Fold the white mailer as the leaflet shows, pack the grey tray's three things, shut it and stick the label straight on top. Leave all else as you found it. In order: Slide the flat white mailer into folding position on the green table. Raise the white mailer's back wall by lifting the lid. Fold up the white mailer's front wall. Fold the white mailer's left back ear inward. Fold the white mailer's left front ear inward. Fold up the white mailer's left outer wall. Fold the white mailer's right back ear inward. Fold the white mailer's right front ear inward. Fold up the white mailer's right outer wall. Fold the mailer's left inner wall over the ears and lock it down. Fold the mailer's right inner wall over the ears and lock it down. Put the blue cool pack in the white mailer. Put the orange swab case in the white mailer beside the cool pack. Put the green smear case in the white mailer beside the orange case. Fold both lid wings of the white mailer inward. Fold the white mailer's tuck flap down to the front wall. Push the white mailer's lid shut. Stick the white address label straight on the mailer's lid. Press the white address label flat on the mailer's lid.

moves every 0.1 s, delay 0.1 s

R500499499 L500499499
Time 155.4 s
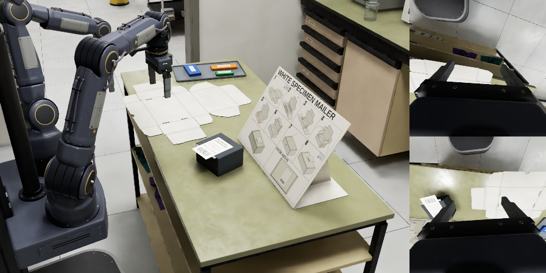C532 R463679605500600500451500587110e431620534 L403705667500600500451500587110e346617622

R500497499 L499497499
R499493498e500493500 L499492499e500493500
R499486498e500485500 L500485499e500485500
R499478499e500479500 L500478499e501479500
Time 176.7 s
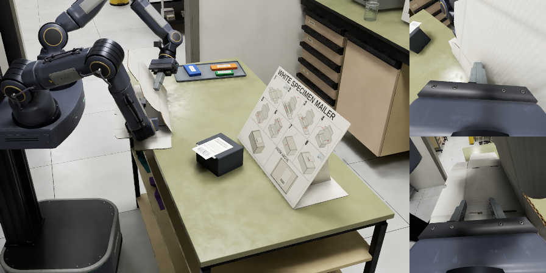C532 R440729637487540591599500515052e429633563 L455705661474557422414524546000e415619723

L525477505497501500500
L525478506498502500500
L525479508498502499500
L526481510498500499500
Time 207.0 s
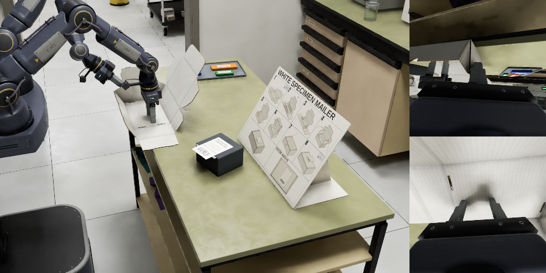C532 R448731647500600500468500595055e400619616 L418717687573568499501500600000e355608718

L485512517
L481511513
L477509508499500501500
L476505504497499503500
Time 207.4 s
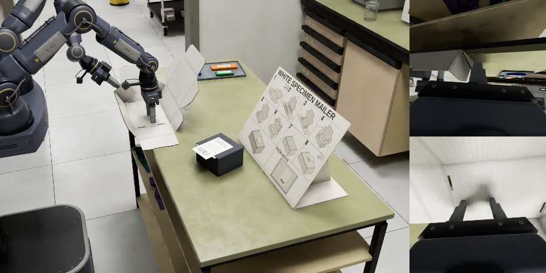C532 R448731647500600500468500595055e400619616 L410722693573568498502501600000e352612725

L480496502492496506500
L486486501488494509500
L492477501483492513500
L496471500480491515500
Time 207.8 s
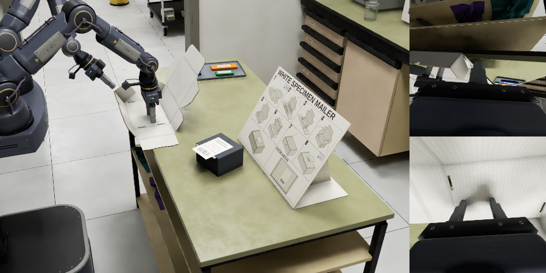C532 R448731647500600500468500595055e400619616 L404717694564576492492517598000e341604725

L501469499480490517500
R497509497 L506471496483491517512
R498494498 L514479490489495515500
R498477498500499501500 L519487487495497514500e521487463
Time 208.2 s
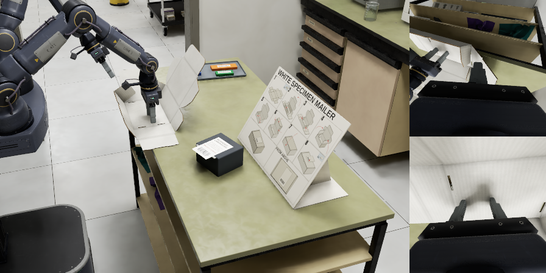C532 R447731647500600500468500595055e399618616 L407706692547586479474536590000e334592712

R500459498501500500500 L524494484501499514527e532494461
R501451495502501500500 L531499479506501516500e544501454
R503453489505501500480 L540502475510503517518
R507464478511501501500 L544503473511503517500
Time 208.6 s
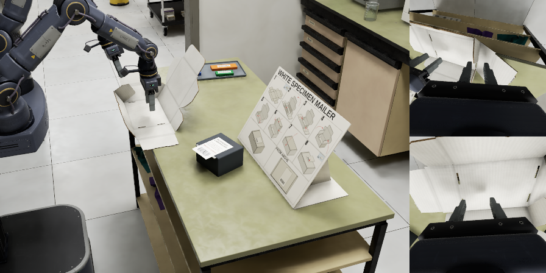C532 R448712645500600503468497595055e395607609 L420705685526595485468524592041e351592694

R510476467517502502460 L543505474511503517514
R512487458522502503460 L539507477510503515500
R514496455525501504460 L531512481508502512500
R514504458526502504460 L519519488505501508500
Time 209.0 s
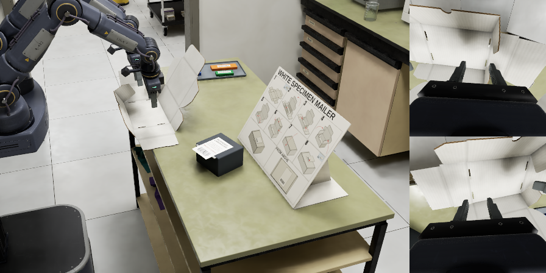C532 R454706629496594533471467590028e399603583 L437708675504600498469503595055e370605676

R515510464528503503471 L510526494
R515517470529504503500 L503531499500500501500
R516522474530505503500 L500533500
R517524476530505503500e521558453 L499533501
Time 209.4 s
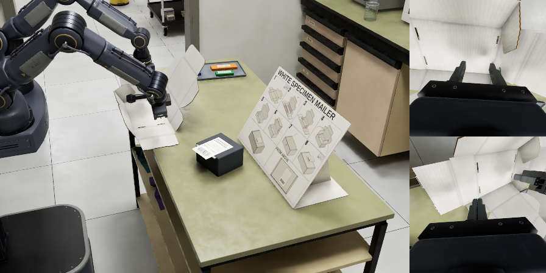C532 R460712616495573568478432570000e407618557 L440721673499600500469500595055e377614674

R514521479526505503500 L499530501
R507511489515503501500 L499522500
L499515500
L498512501
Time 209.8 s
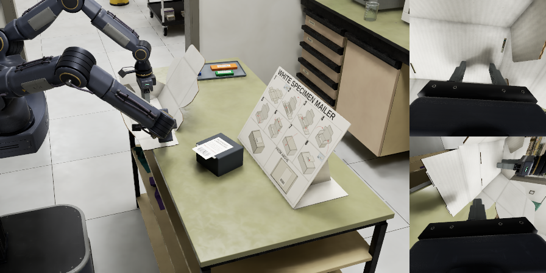C532 R465718610497554584483417552000e411632547 L440731673500600500469500595055e381620673

R498500501 L498512501
hold
hold
hold
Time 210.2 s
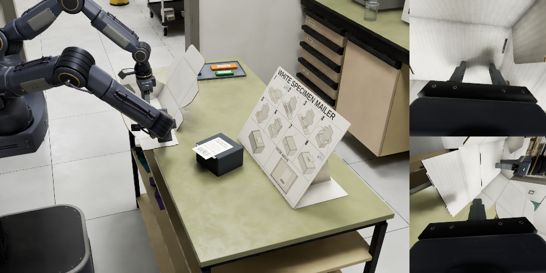C532 R464718610497554584483417553000e411632547 L440731673500600500469500595055e381620673

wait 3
R500499502
R500498503
hold
hold
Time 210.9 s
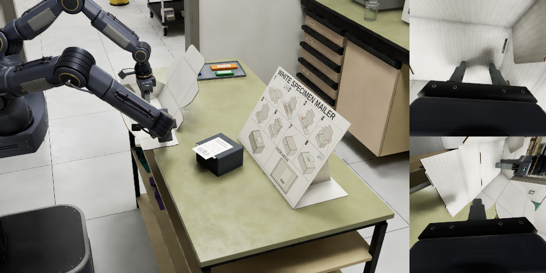C532 R465718610497554584483417553000e411632548 L440731673500600500469500595055e381620673

hold
R515509508
R530518516
R537523521
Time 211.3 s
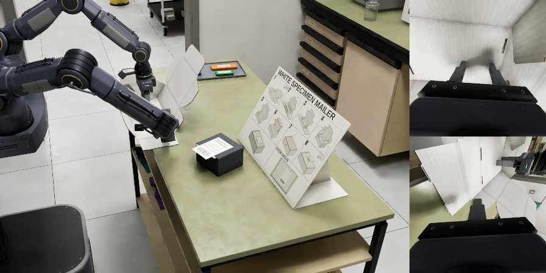C532 R471722613497554584483417553000e415639551 L440731673500600500469500595055e381621673

R535521521
R529519522
R521514524
R510508525
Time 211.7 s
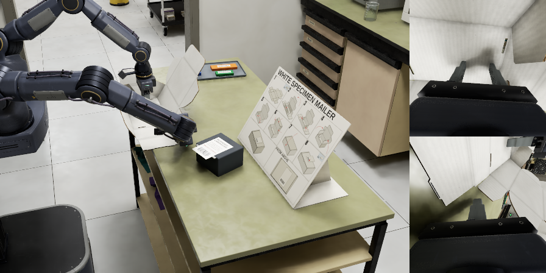C532 R483730622496554584483417553000e421655562 L440731673500600500469500595055e381620673

R500502524
R489499521500501500500
R482494514500502499500
R477487503498503497500
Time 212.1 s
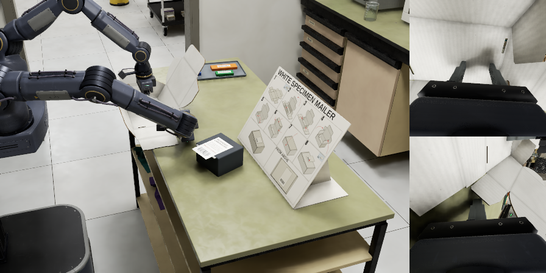C532 R481729629498554584483417553000e421651563 L440731673500600500469500595055e381620673

R474482498496503496500
R473482501491504493500
R474484504485506490500
R475486509481506487500
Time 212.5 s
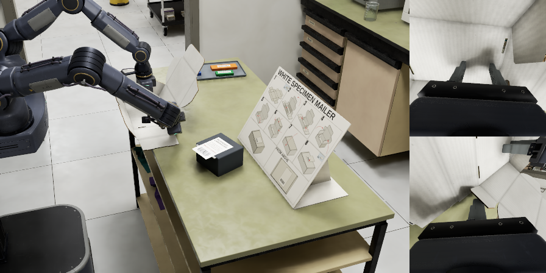C532 R470722629509564576479426564000e415631559 L440731673500600500469500595055e381620674

R476488512478505486500
R479490517477504487500
R484493521478503489500
R490497526481501492500
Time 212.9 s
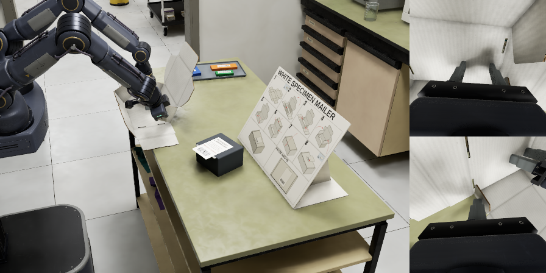C532 R462719636527581552472455585000e406612575 L440731673500600500469500595055e381620673

R496501529485500494500
R502506531489500496500
R505508529
R505507519498500500500
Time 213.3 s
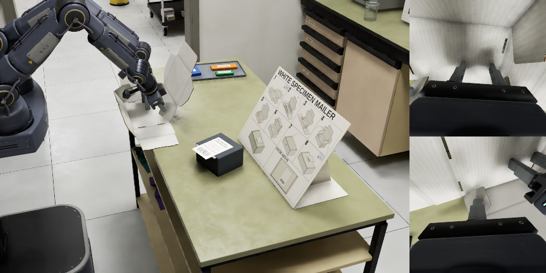C532 R462721647532587538471471591000e401610599 L440731673500600500469500595055e381621673

R503504508
R502502502
R501501501
R501501501
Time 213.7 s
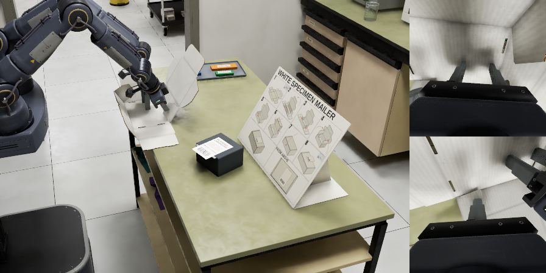C532 R463722650532587538471471591000e402611601 L440731673500600500469500595055e381620673

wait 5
R499500500
hold
hold
hold
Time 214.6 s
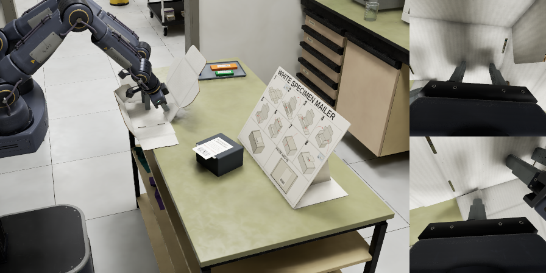C532 R463722650532587538471471591000e402611601 L440731673500600500469500595055e381620673

R495489492
R490478484
R486472478499500499500
R482474477498500499500
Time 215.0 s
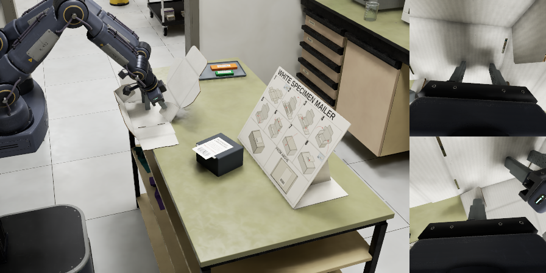C532 R460715644532587538470471591000e397605597 L440731673500600500469500595055e381620673

R478476474497500499500
R474478472497500499500
R469484470497500500500
R464490469498500500500
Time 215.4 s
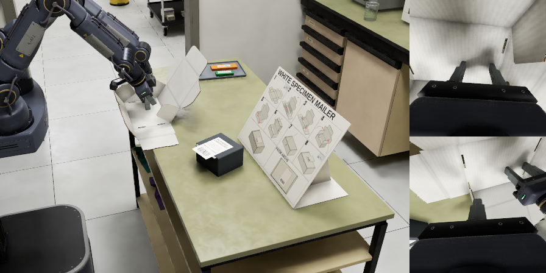C532 R450706633533588534470475592000e387594589 L440731673500600500469500595055e381621673

R460496467
R457501467499500500500
R459506469
R462511472
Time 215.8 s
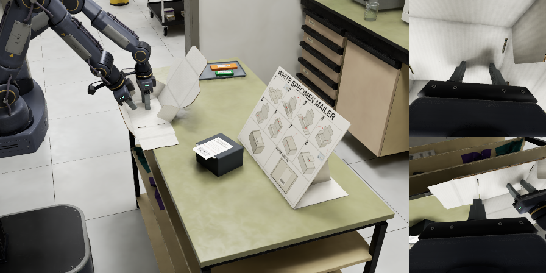C532 R432706619534588533470477592000e379588575 L440731673500600500469500595055e381621673

R473520479
R483528487
R493534494
R502534500
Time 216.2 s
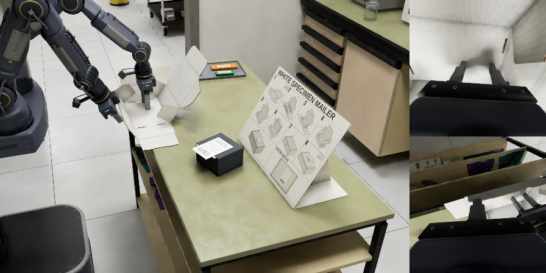C532 R424717612534588533470477593000e387594565 L440731673500600500469500595055e381621673

R511528504
R516516506
R521503509
R524493512
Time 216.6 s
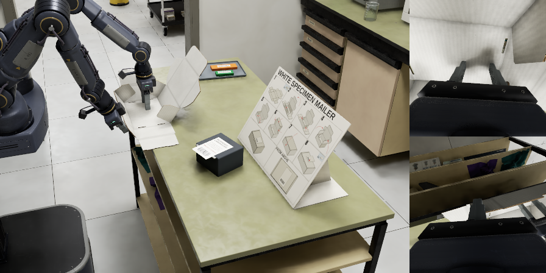C532 R430725614533588533470477592000e396602566 L440731673500600500469500595055e381621673

R524488518
R519487523
R512488528
R505491530
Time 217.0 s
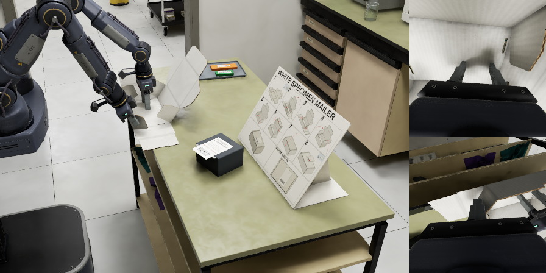C532 R438720623533588533470477593000e394599578 L440731673500600500469500595055e381621673

R496495531
R489499530
R482504527
R479507522
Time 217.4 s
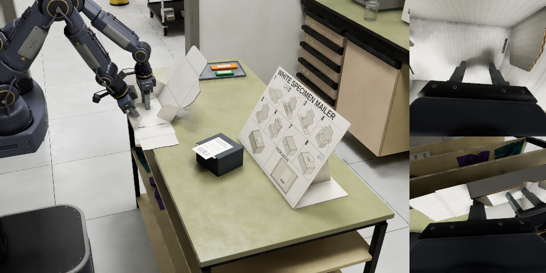C532 R435719635534588533470477593000e392598589 L440731673500600500469500595055e381621673

R483508513
R491505506
R496502501
R497501501
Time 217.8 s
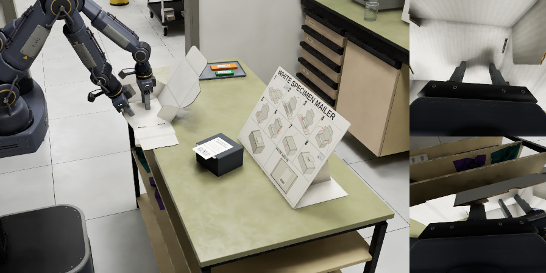C532 R431722638534588533470477593000e392599593 L440731673500600500469500595055e381621673

hold
hold
hold
R508489495501500500500
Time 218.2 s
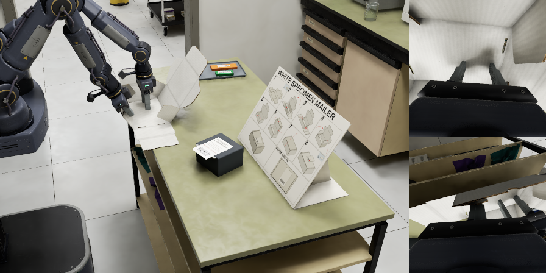C532 R430722639534588533470477593000e392599593 L440731673500600500469500595055e381621673

R516479491503500500500
R520474487506500499500
R518475484508499498500
R513480479508497497500
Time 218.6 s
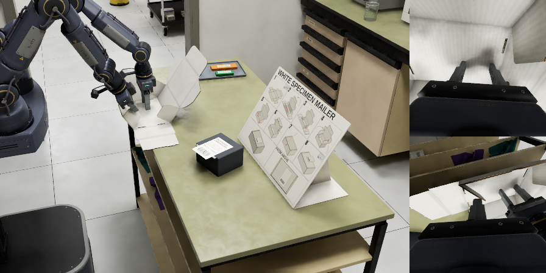C532 R438712633535585540469470590000e391596579 L440731673500600500469500595055e381621673

R506487474505493495500
R498499468498488492500
R490509466491484489500
R485517467488483489500 L498511501
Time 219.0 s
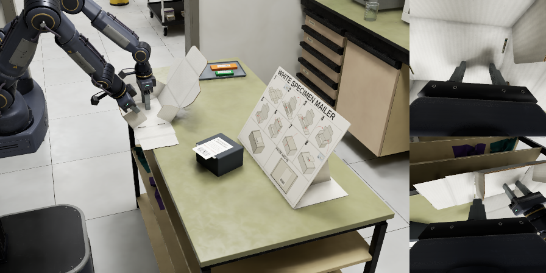C532 R438711621537582544452476584000e390598560 L440731673500600500469500595055e381621673

R485522467487484488500e504509482
R488527474490488489500e513517483
R491531482493492489500e522527483
R494535493499497489500e531541481
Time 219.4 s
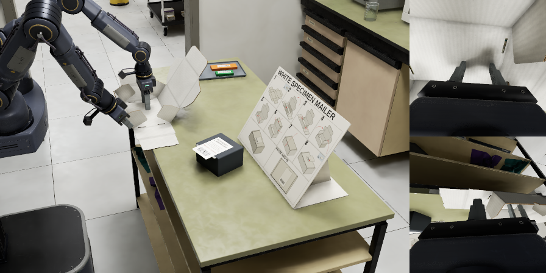C532 R433722610543581539435497576000e395605553 L440731673500600500469500595055e381621673

R498538500504502490500e535554480
R501536505507504491500
R504533506506504492500
R509526507505504494500
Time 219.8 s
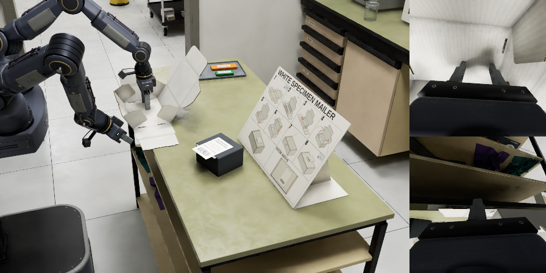C532 R433737611554572543438500578000e409628545 L440731673500600500469500595055e381621673

R515518507504503496500
R520508508
R521501508500500499500
R514489504
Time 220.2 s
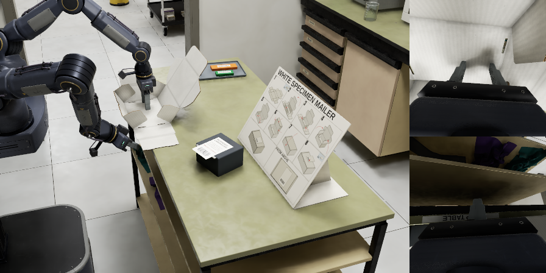C532 R441742614558568544440500580000e412636546 L440731673500600500469500595055e381621673

R505479499
R501474497
R501473499
R500473503
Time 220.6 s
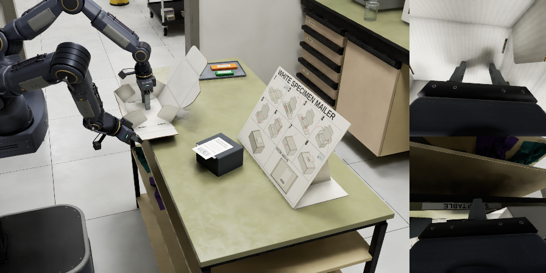C532 R442733613558569544439500580000e408626547 L440731673500600500468500595055e381621673

R499474506
R497476510
R496477513e491481509
R495479517
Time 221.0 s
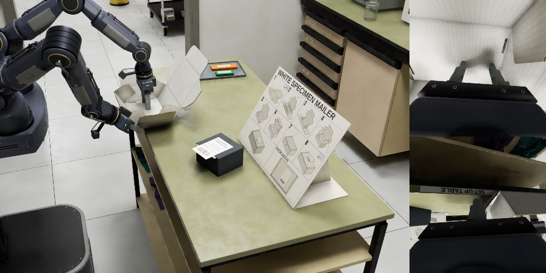C532 R441723616558569544440500580000e403616550 L440731673500600500467500595055e381621673

R494482519
R493486520
R493490519
R495494513
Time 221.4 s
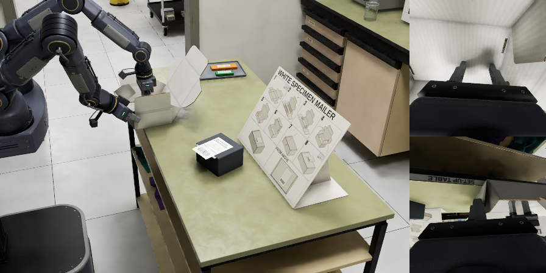C532 R439717624558569544440500580000e402611557 L440731673500600500467500595055e381621673

hold
R499499501
hold
R499500500
R502504491
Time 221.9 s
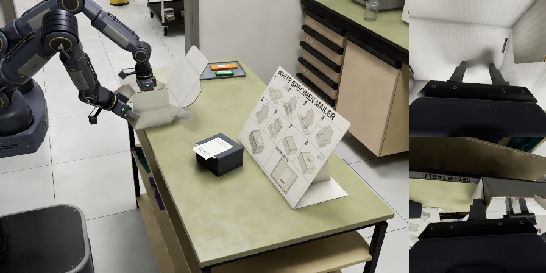C532 R438717625558568544440500580000e402610558 L440731673500600500467500595055e381621673

R503509481500499500500
R498512476
R491512476500498500500
R484508481498496501500
